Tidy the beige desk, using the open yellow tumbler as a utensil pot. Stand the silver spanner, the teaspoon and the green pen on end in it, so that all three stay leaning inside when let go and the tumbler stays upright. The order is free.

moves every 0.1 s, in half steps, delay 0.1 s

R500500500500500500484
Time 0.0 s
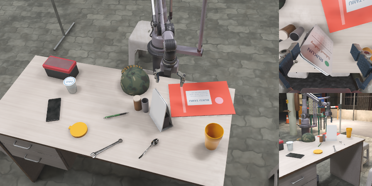C550 R518757484500600499595500470106

R496492507501496498500
R491480518501488498470
R482470527501478496500
R475466531501472496482
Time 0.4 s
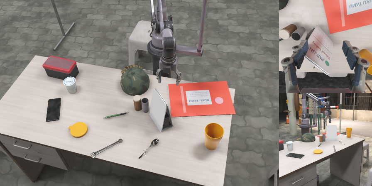C550 R516753487502600500598498478075

R466468530501468496500
R460476524500464493479
R457486514500464493500
R451492508499462494479
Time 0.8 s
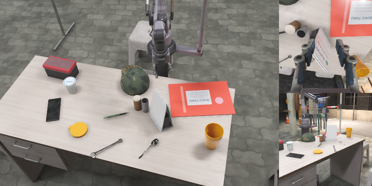C550 R509748492506600500600494500043

R450500503496462495500
R450508496496462495500
R449516490496462495500
R447520486497462493500
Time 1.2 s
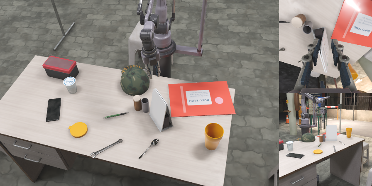C550 R497749492510599500594490531027

R443524484494464494500
R443528481494464494500
R443532481494462494500
R443534481494462494500
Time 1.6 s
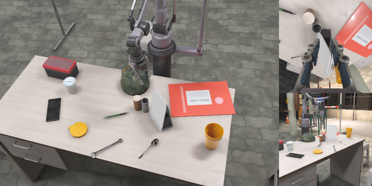C550 R485755489515599500582487556027

R441538480493462496500
R441538480493464496500
R441538480493464493500
R440538482493464493500
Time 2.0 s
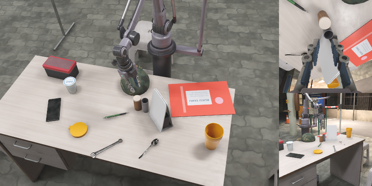C550 R474762486519598500566487574027

R440538482494464494500
R443538481494462494500
R443538481493462493500
R442538483493464493500
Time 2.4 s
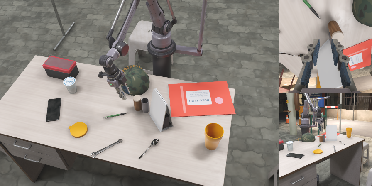C550 R460771481525597502539488592027

R442538483492464494500
R445538482492462494500
R446538483493464493500
R447538486493464493500
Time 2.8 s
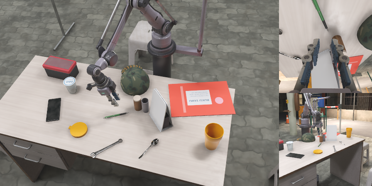C550 R449779478529596503515492599027

R448540487492464494500
R450544488492466494500
R458550491493470496500
R466556494495476497500
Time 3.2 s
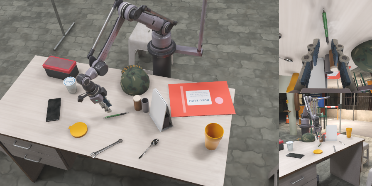C550 R437789476533594506487498599027

R479552496497484498500
R488544499498492499500
R497530501498496499500
hold
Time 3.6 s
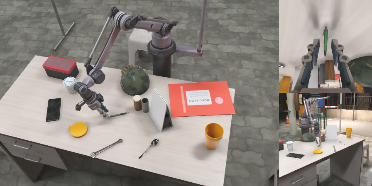C550 R434799475534594507479500598027

hold
hold
R498502499
R497508498
R496510499
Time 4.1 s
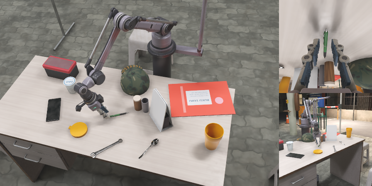C550 R434799475534594507479500598027

R496510499
R496510499
R497512501
R499512502
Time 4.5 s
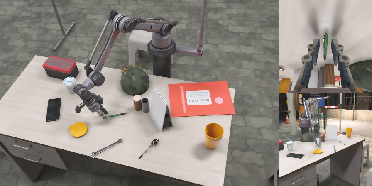C550 R433801475534594507479500598027

R500512500
R500512500
R501512498
R500510500
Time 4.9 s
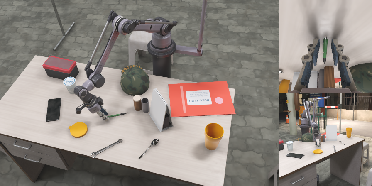C550 R433804475534594507479500598027

R500500500
hold
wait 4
R501502498
R501504498500500500490
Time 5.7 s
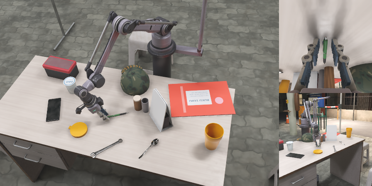C550 R433804475533594507479500598027

R501504498500500500490
R501504498500500500477
hold
hold
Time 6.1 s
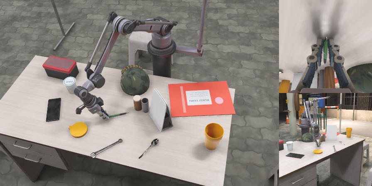C550 R433804475533594507479500598011

hold
R500500500
R503484499500502500500
R506464494503504499500
R520446484507512500500
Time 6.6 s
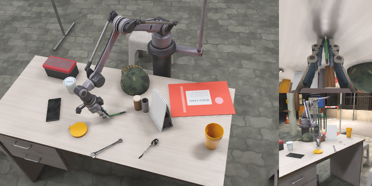C550 R433802475534594507480500598011

R533438476513522499500
R543442468516530498500
R550450464518532498500
R556456463518534498500
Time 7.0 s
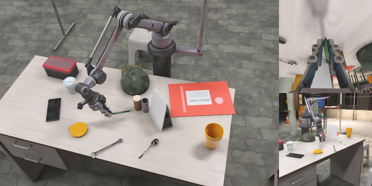C550 R440790469536593510497491600011

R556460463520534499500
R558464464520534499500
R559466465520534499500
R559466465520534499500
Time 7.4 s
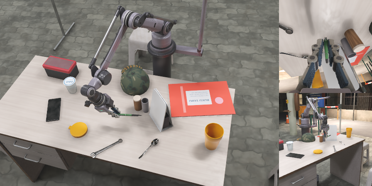C550 R454780460540590514524475594011

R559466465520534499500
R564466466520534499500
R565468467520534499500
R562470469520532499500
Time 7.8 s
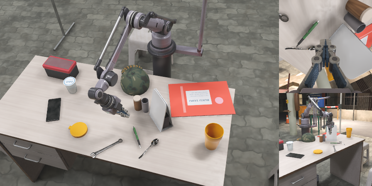C550 R467773452545588517546461580000

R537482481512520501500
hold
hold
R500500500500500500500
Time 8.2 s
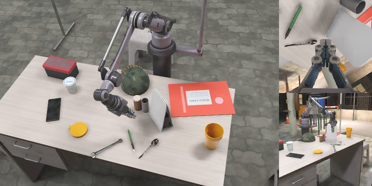C550 R472771450546587517553457573000

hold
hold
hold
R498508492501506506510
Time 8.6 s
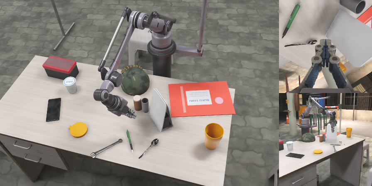C550 R472771449546587518553457573000

R498516482502512511500
R498526470505516518500
R497532465504520522506
R497534462505524525500
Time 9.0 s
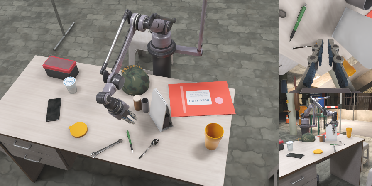C550 R471776444537591516566462565016

R496536459506526528505
R496538456506526528500
R494538458506524528505
R495538461506524528500
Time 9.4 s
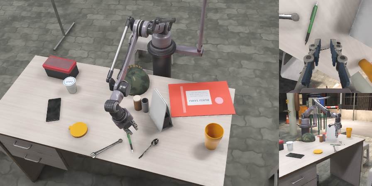C550 R470784435521597515583474550027

R498540460503526528500
R498538463504526527500
R498536467504524527500
R499534473502520523500
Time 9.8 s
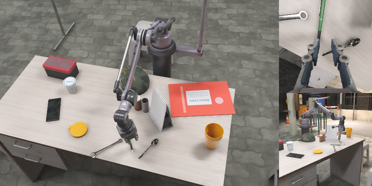C550 R469791428507599516593488534027

R498534477502516518500
R498536484501512513500
R500534493500506507500
R499522497501502503500
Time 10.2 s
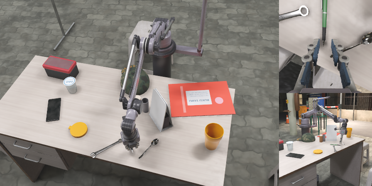C550 R469798424497599517597499523027

R500508500
hold
hold
R497508498
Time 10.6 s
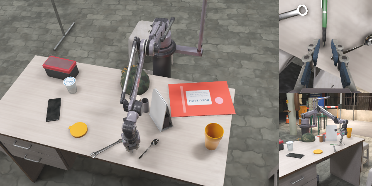C550 R469800423496598517597500523027

R495516497500502500500
R495520497
R498518499
R500512500
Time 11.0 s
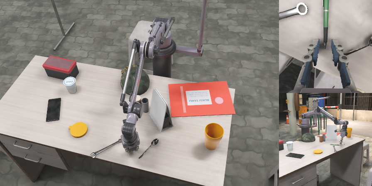C550 R468804423496598517597500522027

R500508500
R500506500500500500473
hold
hold
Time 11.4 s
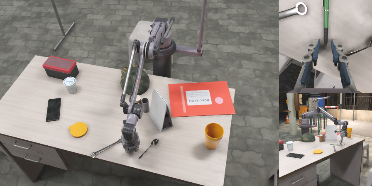C550 R468804423496598517597500522023

hold
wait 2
R501500498
R503486499
R506466499497500501500
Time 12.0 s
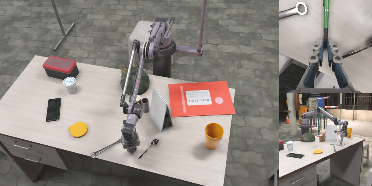C550 R468804423496598517597500522008

R516444494492502502500
R532432488488506504500
R554428483481508507500
R572428483474510507500
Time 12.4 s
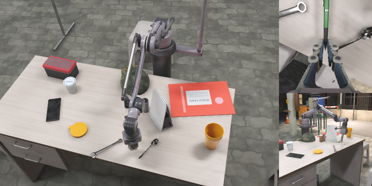C550 R473792421494599511598503519008

R582432485471510507500
R585438484469512506500
R588440484467510507500
R590440488467510507500
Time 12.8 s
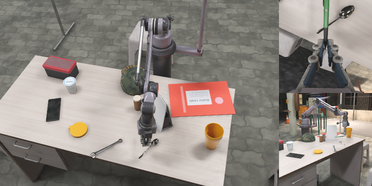C550 R488779418489599493599511511008

R592442489466510504500
R592444489465508503500
R589446492465506503500
R589446497465506503500
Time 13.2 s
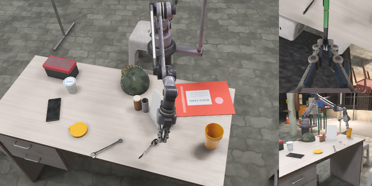C550 R510765414483593466598518500008

R588448498463506502500
R585450502462504499500
R583452505462502496500
R580452505463500494500
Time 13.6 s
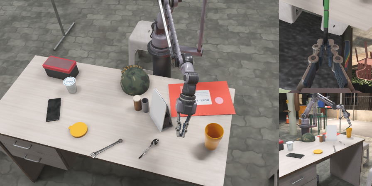C550 R527755414481582446598518492008

R580454505463498494500
R578456506463498494500
R574460508464498493500
R571468509464496493500
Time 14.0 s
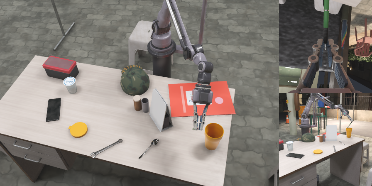C550 R546744415484562423599511488008

R565476510465496491500
R563484510468496491500
R551496510476496493500
R537504510482496495500
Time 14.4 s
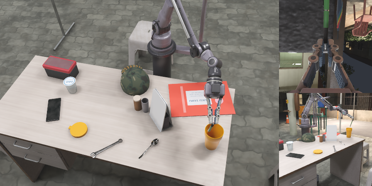C550 R558740417489544411599503489008

R517504507
R506502502
hold
hold
